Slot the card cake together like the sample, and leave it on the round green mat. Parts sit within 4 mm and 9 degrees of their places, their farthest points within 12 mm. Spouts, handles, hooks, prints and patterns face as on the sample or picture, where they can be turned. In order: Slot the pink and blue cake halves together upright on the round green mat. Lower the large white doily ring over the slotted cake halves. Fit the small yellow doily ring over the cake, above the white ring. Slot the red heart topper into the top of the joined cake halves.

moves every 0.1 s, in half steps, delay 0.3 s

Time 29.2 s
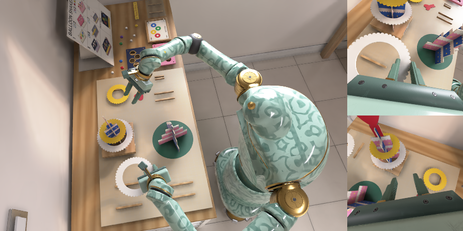C564 R441744390453582467429488570043e514730454 L467753318475577559593501537027e526730231

R474552552531468478500 L567442571500526500500
R473558553530468476500 L570446571500526500500
R474562552530470476500 L571452573502526499500
R478566547529472479500 L573460576502528499500
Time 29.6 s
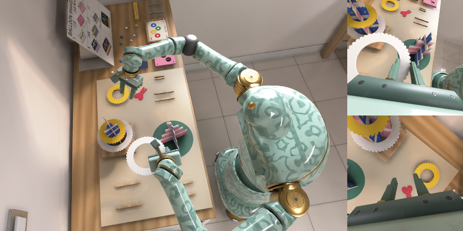C564 R435754401476595478413489549043e509726448 L481740333487577562598500520027e522723237

R483558537524478485500 L570476571500528500500
R491540523515486490500 L563502564500526500500
R496522512508492495500 L548532548502520499500
L528560525502512499500
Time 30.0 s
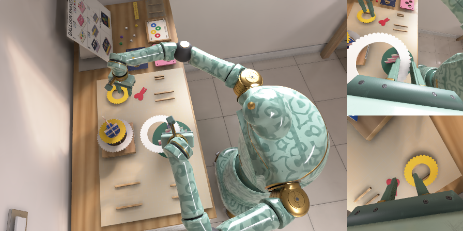C564 R430768412496600495404497528043e501723437 L496731348500577564600500500027e517716248

L513576508
L506578501
L502564499
L502540499
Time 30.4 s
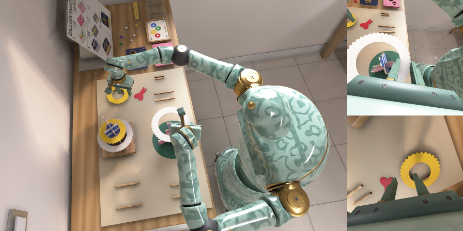C564 R429772414500600500403500522043e499724432 L504740357508577563599500488027e514719255

L502520499
L502508499
hold
hold
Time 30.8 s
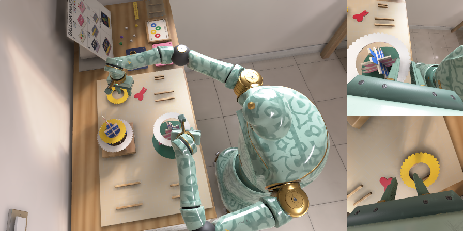C564 R429772414499600501403499523043e499724433 L504752357508577564599500488027e514727253

hold
R501516502 L502502499
R502534503501500502500 L502508499
R502536503 L502516499
R503524501 L503522498
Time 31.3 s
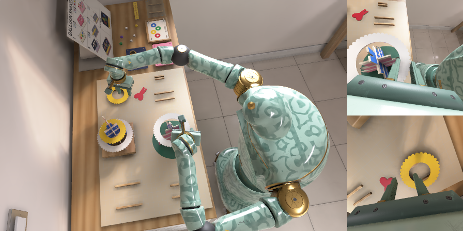C564 R429772414499600500403499523043e499724433 L504752357508577564599500488027e514728253

R502510499 L503532498
L503540498
L502544499500498500500
L502546499
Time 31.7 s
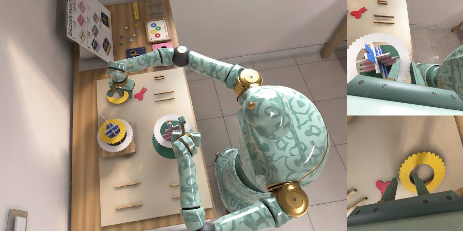C564 R429779415499600501403499523043e499727434 L504756357508577564599500488027e514730252

L501548497
L496500500500500500500
hold
hold
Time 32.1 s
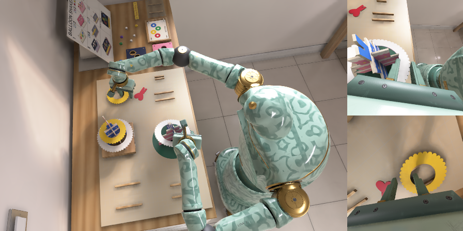C564 R429779415498600501403498522043e499727434 L505760356506575565599503488028e515734251

hold
hold
hold
hold
